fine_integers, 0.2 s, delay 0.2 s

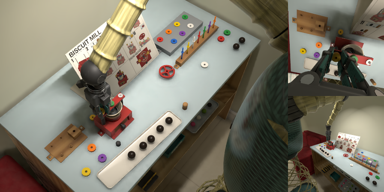R 680 87 958, 0 1 -100, -15 -99 -1, 22. Base. Camera 146 552 2062, 33 -46 -83, -81 -58 0
68032,8708,95844,-31268,2333,58,2239,0,0,0

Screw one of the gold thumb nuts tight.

68225,8691,95969,-27688,14862,28,1595,-1,0,-1
